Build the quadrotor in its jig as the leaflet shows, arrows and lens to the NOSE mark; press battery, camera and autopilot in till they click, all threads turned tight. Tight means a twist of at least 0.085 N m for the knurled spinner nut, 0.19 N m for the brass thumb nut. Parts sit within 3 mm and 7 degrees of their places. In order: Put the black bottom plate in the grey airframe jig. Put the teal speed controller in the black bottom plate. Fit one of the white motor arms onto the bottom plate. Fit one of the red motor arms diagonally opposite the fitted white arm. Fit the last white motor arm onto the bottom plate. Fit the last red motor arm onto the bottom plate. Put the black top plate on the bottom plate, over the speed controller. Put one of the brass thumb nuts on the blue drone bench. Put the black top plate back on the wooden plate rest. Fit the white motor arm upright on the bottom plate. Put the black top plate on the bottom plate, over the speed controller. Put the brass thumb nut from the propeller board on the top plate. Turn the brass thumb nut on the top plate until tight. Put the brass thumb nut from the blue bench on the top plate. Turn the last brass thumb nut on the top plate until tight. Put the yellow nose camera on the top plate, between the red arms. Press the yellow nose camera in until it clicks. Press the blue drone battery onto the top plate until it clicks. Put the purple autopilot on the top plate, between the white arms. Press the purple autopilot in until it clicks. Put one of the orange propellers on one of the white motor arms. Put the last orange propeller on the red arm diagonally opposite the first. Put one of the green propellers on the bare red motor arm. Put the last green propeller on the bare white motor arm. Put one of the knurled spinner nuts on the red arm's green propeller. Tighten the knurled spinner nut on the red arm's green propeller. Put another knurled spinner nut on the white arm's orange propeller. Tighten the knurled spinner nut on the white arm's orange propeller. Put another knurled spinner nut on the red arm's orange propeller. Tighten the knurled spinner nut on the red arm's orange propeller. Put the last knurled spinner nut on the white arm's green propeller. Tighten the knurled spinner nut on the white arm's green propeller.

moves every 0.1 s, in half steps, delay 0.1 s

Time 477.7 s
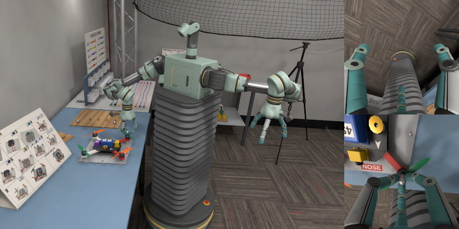C524 R447680584500600500552500586014t500487646i514509645m487508646e412637643 L615625494500600500447500415142t500582647i571459647m429459647e656591546

R498500504500668500500
R498500504500668500500
R498500506500668500500
R500500506500668500500t500505498i493497497m508495496
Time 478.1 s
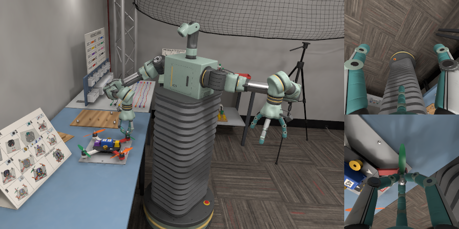C524 R446680584500600500600500501014t500487646i514509645m487508646e412637644 L615625494500600500447500415142t500582647i571459647m429459647e656591546

R500500506500668500500t500502499i497499499m503498499
R500500504500650500500t500499500i501500500m499500500e492486498
R500498504500568500500t500498500i502501500m498501500e474448492
R500498502500470500500t500497500i503502500m497501500e460414486
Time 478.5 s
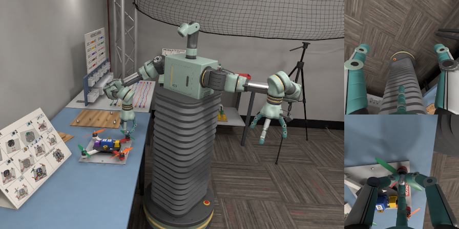C524 R446680585500600500574500433017t500485646i515509646m486509646e412637644 L615625494500600500447500415142t500582647i571459647m429459647e656591546

R500494502500390500500t500496500i503503500m497501500
R502494502500350498500t500493500i505503500m496502500
R502494502500338498500i503501500
R502496502500334498500i501500501
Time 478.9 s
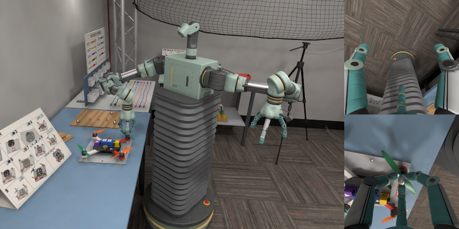C524 R447680584500600500599500487028t500478646i520512646m482511646e406622641 L615625494500600500447500415142t500582647i571459647m429459647e656591546

R500496502500334500500i500500501
R500498502500332500500m499500500
R500498502500332500500
R500498502500332500500
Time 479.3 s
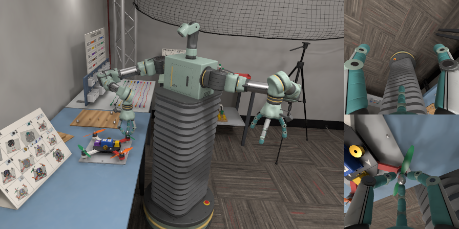C524 R447680584500600500579500561030t500477646i520512647m481512646e404615640 L615625494500600500447500415142t500582647i571459647m429459647e656591546

R500498504500332500500
R500496504500332500500
R500496504500332500500e496440478
R500496502500334498500
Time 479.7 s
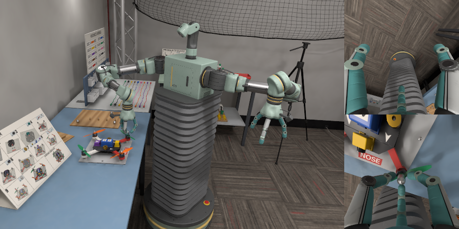C524 R447680584499600500490500600030t500477646i520512647m480511646e403605636 L615625494500600500447500415142t500582647i571459647m429459647e656591546

R500498502500338498500
R500498502500342498500
R500498504500342500500
R500498504498340500500
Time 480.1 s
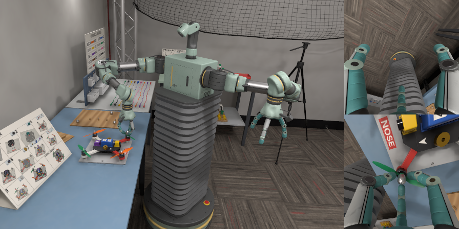C524 R447680584500600500418500557030t500477646i520512647m480511646e402597633 L615625494500600500447500415142t500582647i571459647m429459647e656591546

R500498502498336500500
R500498502500334498500
R500498502500332500500
R500498502500332500500t500502500i498499500m502499500
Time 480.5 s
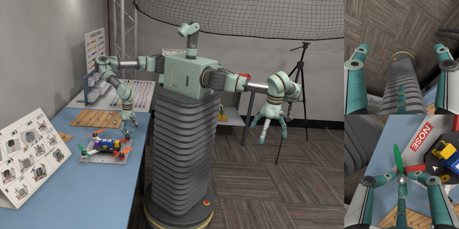C524 R447680584500600500404500473030t500477646i520512647m480511646e403589630 L615625494500600500447500415142t500582647i571459647m429459647e656591546

R500498504500332500500t500504500i496497500m504498500
R500496502500336500500i496497500
R498496504500374500500t500504500i495497500m504498500
R498498502500422500500t500504500i495498500m504498500
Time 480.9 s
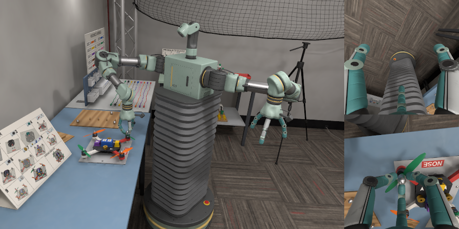C524 R447680584500600500450500413022t500481646i517509647m483510646e405583626 L615625494500600500447500415142t500582647i571459647m429459647e656591546

R498498504t500504500i495498500m504498500
Rt500504500i499500499m504497500
Rt500501499i497498498m502499499
Rt500504498i492495496m506497497
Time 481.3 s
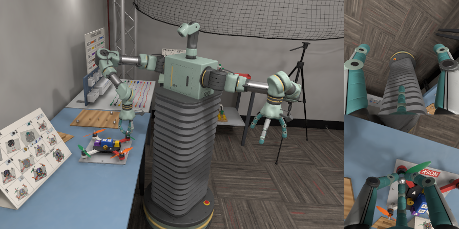C524 R447680584500600500472500404017t500484647i514509647m486508647e406580624 L615625494500600500447500415142t500582647i571459647m429459647e656591546

R502498502500518500500t500505497i490494495m507496495e494524510
R502498502500564500500m507496496e486548526
R500498502500612500500
R500498504500648500500t500505498
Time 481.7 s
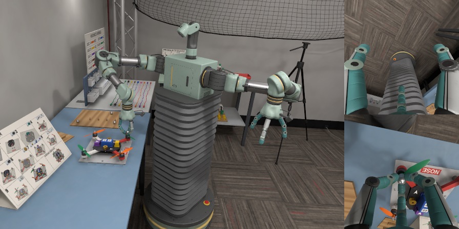C524 R447680584500600501450501414015t500484646i513507647m487508646e404585627 L615625494500600500447500415142t500582647i571459647m429459647e656591546

R500500504500662500500t500506497m507496496
R500500504500666500500t500507497i489494495m508495496
R500498502498666500500i488494494m509495495
R500498502500662500500t500507497e496542520
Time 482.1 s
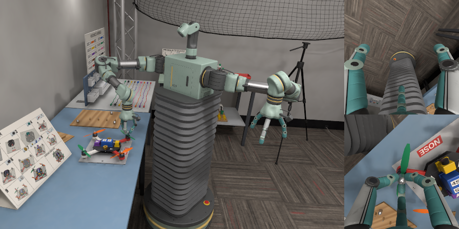C524 R447680584501600500402501483015t500484646i513507646m487507646e403594632 L615625494500600500447500415142t500582647i571459647m429459647e656591546

R500498504500658500500i489494494
R500498502500660500500
R500498502500662502500
R500498502500666502500
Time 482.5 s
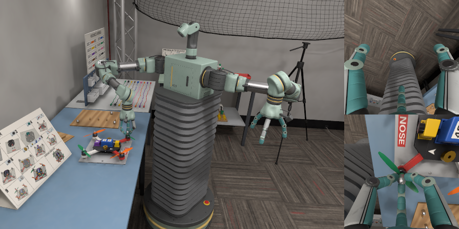C524 R447680584501600500422500563014t500484646i513507646m487507646e402601635 L615625494500600500447500415142t500582647i571459647m429459647e656591546

R498498502500666502500
R498498502500668500500
R498498504500668500500
R500498502500668500500
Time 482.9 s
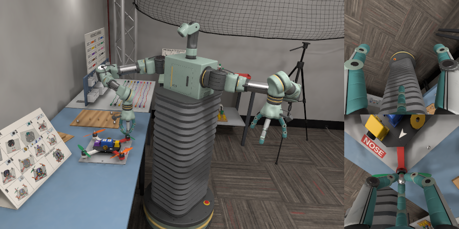C524 R447680584500600500501500600014t500484646i513507646m487507646e403609638 L615625494500600500447500415142t500582647i571459647m429459647e656591546

R500498504500668500500
R500498502500668500500
R500498504500668502500
R500498504500668502500
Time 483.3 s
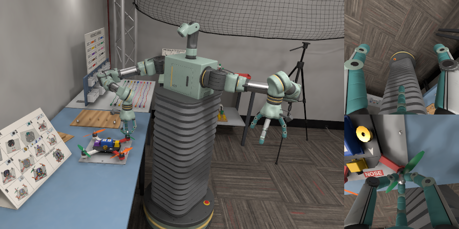C524 R447680584500600500579500562014t500484646i513507646m487507646e405618641 L615625494500600500447500415142t500582647i571459647m429459647e656591546

R500498504500668500500t500505498i492496496m507497497
R500498502500668500500t500502499i498499499m502499499
R500498502500644500500t500499500i501500500m499500500e514538504
R502498502500558500500t500498500i502501500m498501500e500498496
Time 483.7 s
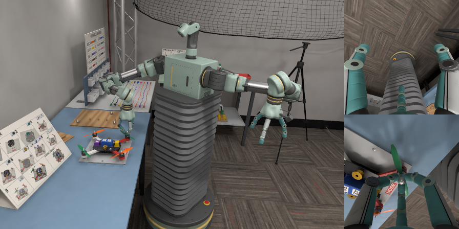C524 R447680584500600500598500478017t500483646i514507647m486508646e407626642 L615625494500600500447500415142t500582647i571459647m429459647e656591546

R502498504500460500500t500497500i503502500m497502500
R500498502500384500500t500496500i504503500m496502500
R500498502500348500500t500495500i504503500m496502500
R500498502500336500500t500497500
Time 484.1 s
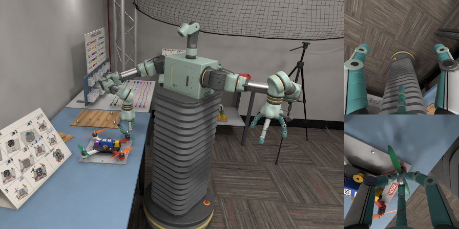C524 R447680584499600500599501512025t500479646i518510647m482510646e405620641 L615625494500600500447500415142t500582647i571459647m429459647e656591546

R500498504500334500500m498501500
R500496504500332500500i501501500
R500496504500332498500m499501501
R500496504500332498500
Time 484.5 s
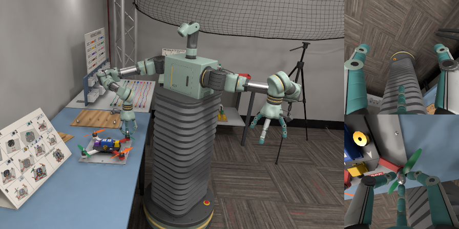C524 R447680584499600500553500585029t500477646i520511647m481511646e403611639 L615625494500600500447500415142t500582647i571459647m429459647e656591546

R500498502500332498500
R500498502500334500500
R500498502500334500500
R500498502500338500500
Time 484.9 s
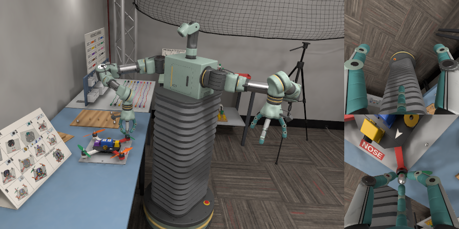C524 R447680584500600500477500597030t500477646i520511647m480512647e403605637 L615625494500600500447500415142t500582647i571459647m429459647e656591546

R500498504500342500500
R498498504500342498500
R498498504500338498500
R500498502500334498500
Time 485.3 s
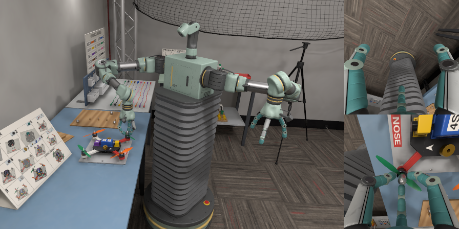C524 R447680584500600500407500537030t500477646i520511647m480512647e403596633 L615625494500600500447500415142t500582647i571459647m429459647e656591546

R500498502498334500500
R500496502498334500500
R500496504500334500500
R500496504500332500500
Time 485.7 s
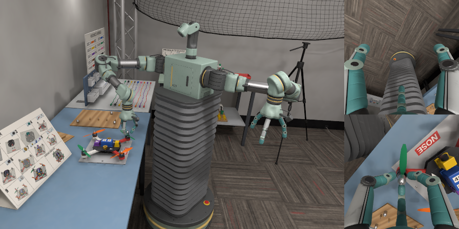C524 R447680584500600500413500451030t500477646i520511647m480512647e404588629 L615625494500600500447500415142t500582647i571459647m429459647e656591546

R500498502500332500500t500503500i497498500m504498500
R500498502500332500500t500504500i496497500m505497500
R500498502500338500500t500504500i496497500m505497500
R500498502500378500500t500504501i495498500m505497500
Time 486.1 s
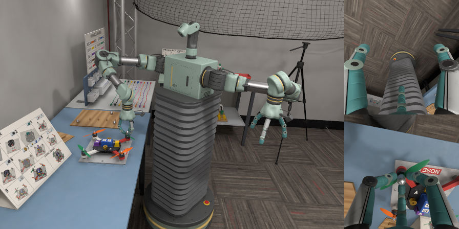C524 R447680584500600500484500401022t500481646i517509647m484509647e406580624 L615625494500600500447500415142t500582647i571459647m429459647e656591546

R500498502500426500500t500504501i495498500m505497500
Rt500505500i495498500m501500499
Rt500501499i495497500
Rt500504498i496497498m507497497
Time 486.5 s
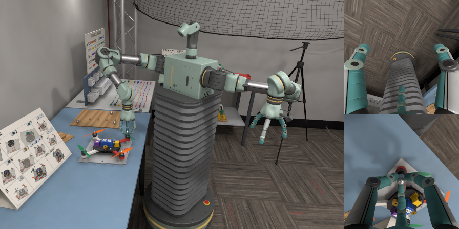C524 R447680584500600500516500401017t500484647i513508648m485508647e407577622 L615625494500600500447500415142t500582647i571459647m429459647e656591546

Rt500507496i493495495m512494495
R498498504500522500500t500510496i490494493m514492494
R500498504500570500500t500510495i490494493e486538524
R500498504500618500500
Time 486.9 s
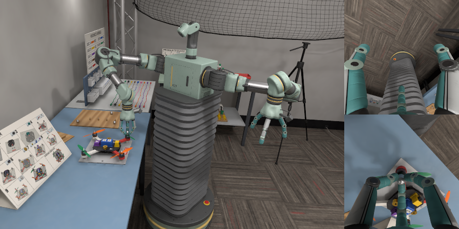C524 R447680584500600500507500400014t500484647i513507646m488508647e407578623 L615625494500600500447500415142t500582647i571459647m429459647e656591546

R500498504500650500500i489494494m511491494
R500498504500662500500i488493493m511490493
R500498504500666500500t500511495i486493492m512489492
R500498502500668500500t500512494i484492491m513488491
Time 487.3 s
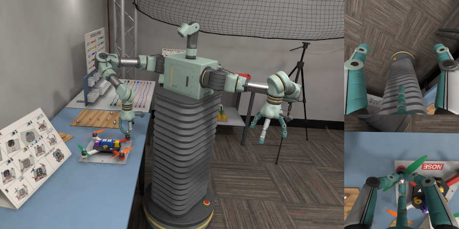C524 R447680584500600500432500427014t500485646i513507646m488508647e404587628 L615625494500600500447500415142t500582647i571459647m429459647e656591546

R500498502500668500500t500513494m514488491
R500498502500666500500
R500498502498660500500m514488491
R500498504498658500500
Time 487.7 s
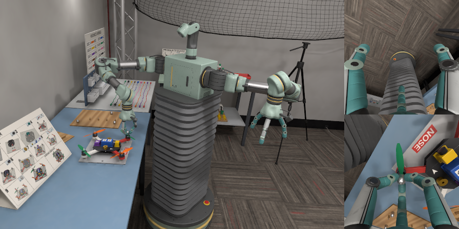C524 R447680584500600500400500507013t500485646i512507646m488508647e403596633 L615625494500600500447500415142t500582647i571459647m429459647e656591546

R500498504498660500500
R500498502500662500500e502548516
R500498502500666500500
R500498502500668500500m514487491
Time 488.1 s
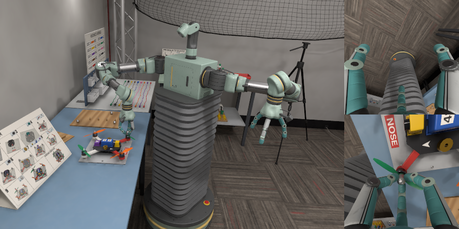C524 R447680584500600500431501573013t500485647i512507646m488508647e402602636 L615625494500600500447500415142t500582647i571459647m429459647e656591546

R500498502500668502500
R500498502500668500500
R500500502500668500500
R498500502500668500500
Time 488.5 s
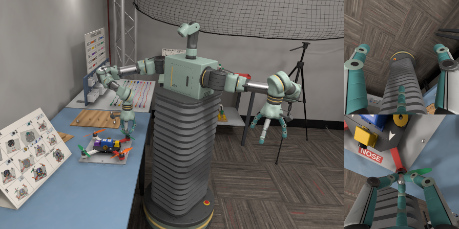C524 R447681584500600500525500597013t500485647i512507646m488508647e403612639 L615625494500600500447500415142t500582647i571459647m429459647e656591546

R498498502500668500500
R498498502500668502500
R500500504500668500500
R500500502500668500500t500509496i490494495m509491494
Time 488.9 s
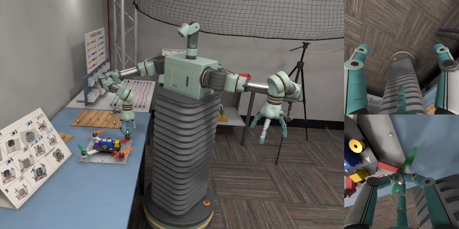C524 R447681584500600500591500541013t500485646i512508646m488508647e405621641 L615625494500600500447500415142t500582647i571459647m429459647e656591546

R500500502500668500500t500502499i498498499m502498499
R500500502502638500500t500499500i501500500m499500500e514534500
R500498504502548500500t500497500i502501500m498501500e500494494
R500498504500452500500t500496500i502502500m497501500
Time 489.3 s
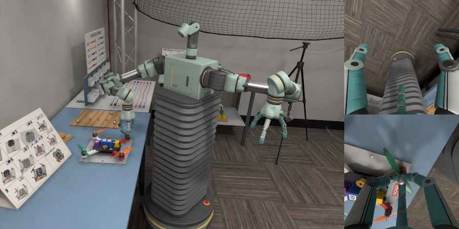C524 R447681584500600500594500467017t500483647i514508646m486510647e407627642 L615625494500600500447500415142t500582647i571459647m429459647e656591546

R498498504500378500500t500495500i504503500m494502500
R500498504500346500500t500495500i505503500m493503499
R500496502500336500500t500497500m496502500
R500496502500332500500i503501500m498501500
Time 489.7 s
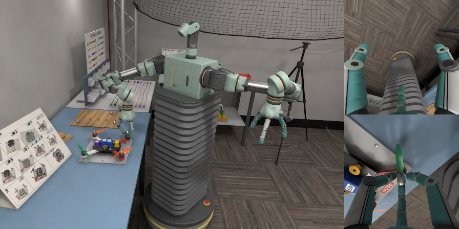C524 R447681584499600500594500535029t500477647i518511646m480512647e405618640 L615625494500600500447500415142t500582647i571459647m429459647e656591546

R500496502500332500500
R500498504500332500500
R500498504500332498500
R500498504500332498500
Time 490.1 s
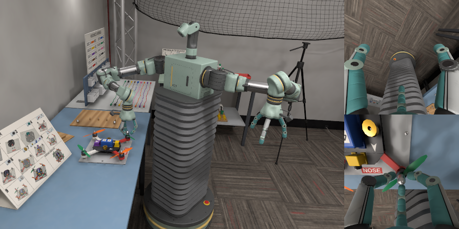C524 R447681584499600500530500595030t500477647i520511646m480512647e403610638 L615625494500600500447500415142t500582647i571459647m429459647e656591546

R500498502500332498500
R500498502500334500500
R500498502500338500500
R500498502500342500500
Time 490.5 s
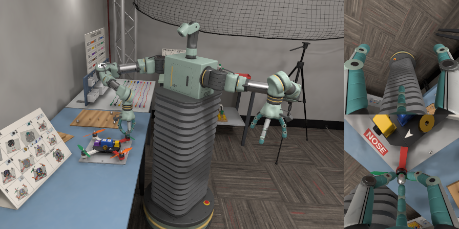C524 R447681584500600500454500589030t500477647i520511646m480512647e402604636 L615625494500600500447500415142t500582647i571459647m429459647e656591546

R500498502500342498500
R500496504500340498500
R500496504500336498500
R500498504498334500500
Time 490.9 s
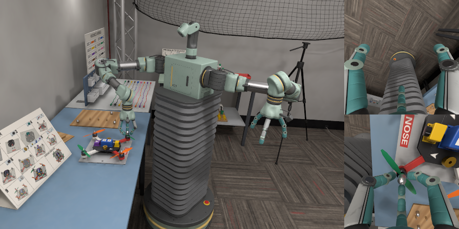C524 R447680584500600500401500513030t500477647i520511646m480512647e403594632 L615625494500600500447500415142t500582647i571459647m429459647e656591546

R500498502498332500500
R500498502500332500500
R498498502500332500500
R500498502500332500500t500505500i497498500m504497500
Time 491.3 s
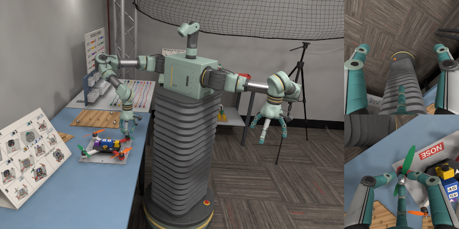C524 R447681584500600500428500431030t500477647i520511646m480512647e404586628 L615625494500600500447500415142t500582647i571459647m429459647e656591546

R500498502500332500500i496498500m505497500
R500496502500340500500t500505500i496498500m505497500
R500496504500382500500t500505500i496497500m505497500
Rt500505500i496497500m505497500
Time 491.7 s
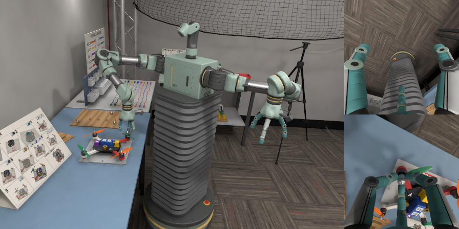C524 R447680584500600500505500400019t500483647i516509647m485509647e407578623 L615625494500600500447500415142t500582647i571459647m429459647e656591546

R500498504t500501500i496497500m505497500
R500498502500492500500t500502500i499500500m502499499
Rt500506497i494497496m508496495
Rt500512495i488493493m514493492
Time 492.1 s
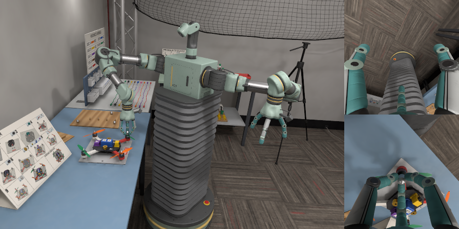C524 R447680584500600500517500401015t500485647i513508646m486508647e407577622 L615625494500600500447500415142t500582647i571459647m429459647e656591546

Rt500514492i484491490m518490489
R500498502500528500500t500511495i487492493m515492492
R500498502500574500500t500509496i490494495m512493494e484544528
R500498502500622500500
R500498504500652500500
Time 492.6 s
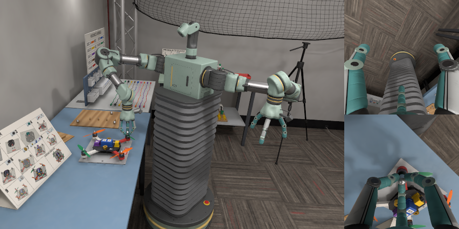C524 R447681584500600501498501400014t500486647i514507646m487508647e405582625 L615625494500600500447500415142t500582647i571459647m429459647e656591546

R498498504500662500500
R500498504500666500500t500510495i487494493m513491492
R500498504500668500500t500511494i485494492m514490491
R500498502500668502500t500513493i483493491m515489490
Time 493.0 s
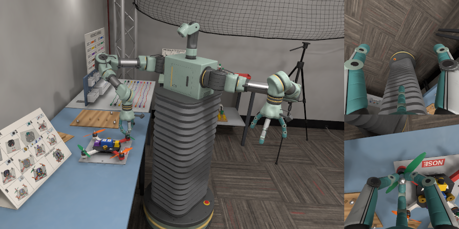C524 R447681584501600501423501436014t500486647i514507646m488508647e403591630 L615625494500600500447500415142t500582647i571459647m429459647e656591546

R500498502500666502500
R498498502500660502500e496544520
R498498502498658500500t500512494
R498498504498660500500
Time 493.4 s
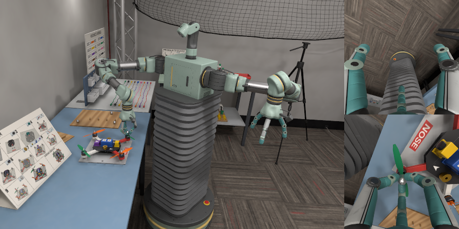C524 R447681584500600500402500519013t500486646i514506646m488508647e402598634 L615625494500600500447500415142t500582647i571459647m429459647e656591546

R500498504498664500500
R500498504500666500500
R500498504500656500500
R500498504500630500500i484495492
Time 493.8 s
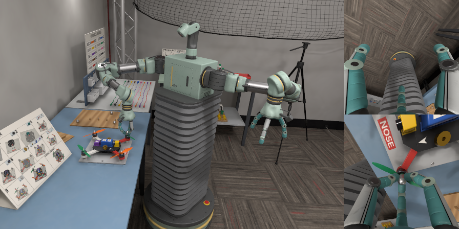C524 R447681584500600500451501587013t500486646i514506646m487508647e403606637 L615625494500600500447500415142t500582647i571459647m429459647e656591546

R500498504500604500500
R500498504500584500500
R502498504500576500500t500509496i487497494m511491494
R502498504500572500500t500510495m512490493
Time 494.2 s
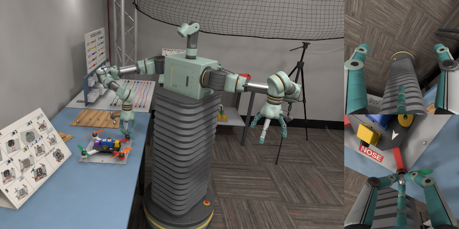C524 R446681584500600500507500600013t500486646i513507646m487508647e403611639 L615625494500600500447500415142t500582647i571459647m429459647e656591546

R502498504500570500500t500511494i485495492m513490491
R500498502500570500500t500513493i484494491m515489490
R500498502500570500500
R500498502500572500500t500513494
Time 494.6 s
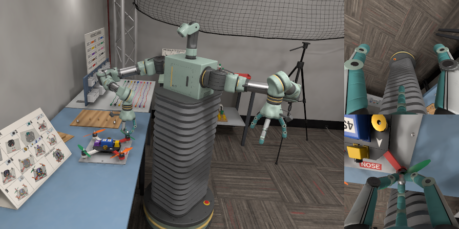C524 R447681584500600500544500590014t500486646i513507646m487507647e404615640 L615625494500600500447500415142t500582647i571459647m429459647e656591546

R500498502500572500500t500509496i488497495m512492494
R500498502500572500500m511492494
R500498502500572500500m510491494
R500498502500572500500t500510495i485498493m511489492
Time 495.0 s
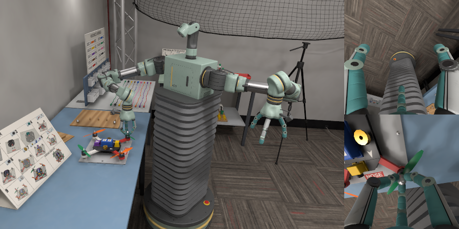C524 R447681584500600500575500567014t500486646i514506646m488509647e405619641 L615625494500600500447500415142t500582647i571459647m429459647e656591546

R500498502500572500500t500511495i483498492m512487491
R500498502500570500500t500512494i481497491m513485490
R500498502500566500500i481498491
R500498502500552500500i481499491
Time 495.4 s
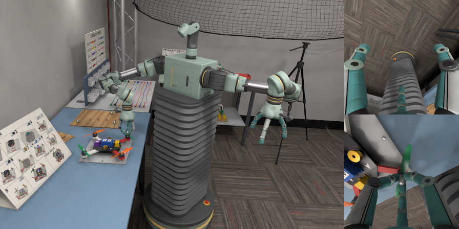C524 R447681584500600500594500534013t500486646i514505646m488510647e406622642 L615625494500600500447500415142t500582647i571459647m429459647e656591546

R500498502500496500500i480500491
Rm512483490
hold
hold
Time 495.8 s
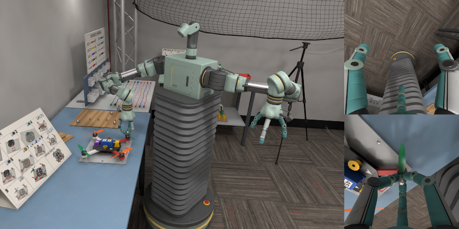C524 R447681584500600500596500528013t500486646i514505646m488510647e406623642 L615625494500600500447500415142t500582647i571459647m429459647e656591546

Ri480501491m512483490
Rt500510495i483500492m511486492
Rt500504498i493500497m505494497
Rt500499500i501500500m500501500
Rt500498500i502501500m499501500
Rt500497500i502502500m497501500
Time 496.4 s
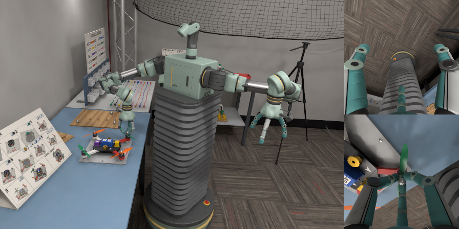C524 R447681584500600500595500532017t500485646i516505646m487511647e406622641 L615625494500600500447500415142t500582647i571459647m429459647e656591546

Rt500496500i503503500m496501500
Rt500495500i504504500m495501499
Rt500496500i502503500
Ri501503500m497500500
